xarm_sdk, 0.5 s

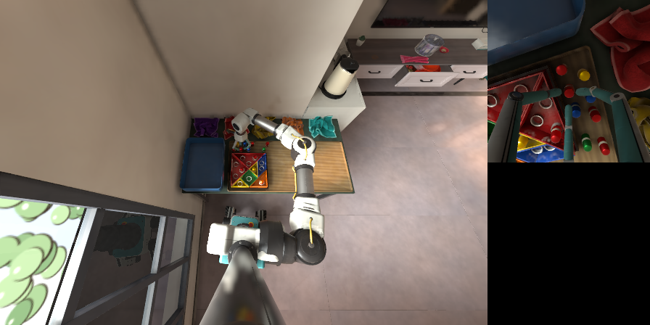R 588 81 789, -1 0 -100, 75 -66 -1, 34, tips 0 -24 199, 20 12 199, -20 11 199. Base. Camera 78 3 1830, 36 4 -93, 11 -99 0
arm.set_servo_cartesian([588.1, 81.0, 788.7, -179.5, 0.3, 48.6])
arm.set_gripper_position(164)
arm.move_thumb(0.0, -23.6, 198.9)
arm.move_index(20.0, 12.0, 199.4)
arm.move_middle(-19.8, 11.2, 199.2)
base.move(0.0, 0.0, 0.0)

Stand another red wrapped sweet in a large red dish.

arm.set_servo_cartesian([589.7, 82.3, 768.1, -180.2, 0.1, 48.6])
arm.set_gripper_position(154)
arm.move_thumb(0.0, -22.6, 198.9)
arm.move_index(18.0, 10.0, 199.5)
arm.move_middle(-17.8, 10.3, 199.2)
base.move(0.1, -0.2, 0.0)
